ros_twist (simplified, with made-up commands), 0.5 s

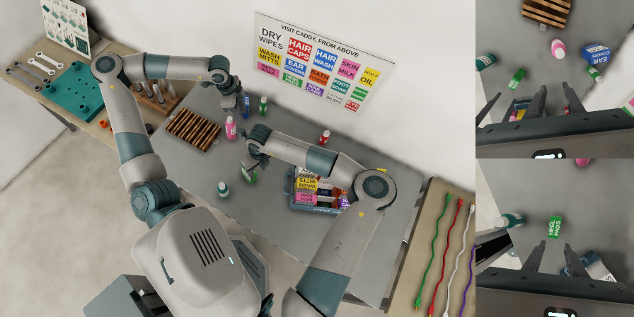R 422 171 941, 0 -1 -100, 99 -14 0, 49. L 529 361 1016, 19 -23 -95, 78 63 0, 43. Base. Camera 116 -85 1890, 27 33 -90, 73 -68 -3

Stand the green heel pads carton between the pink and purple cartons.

right_twist: {linear: {x: -0.003, y: 0.054, z: -0.026}, angular: {x: 0.00, y: 0.00, z: 0.00}}
right_gripper: {position: 0.049}
left_twist: {linear: {x: -0.029, y: 0.100, z: -0.049}, angular: {x: -0.06, y: -0.04, z: 0.00}}
left_gripper: {position: 0.040}
cmd_vel: {linear: {x: 0.000, y: 0.000}, angular: {z: 0.000}}
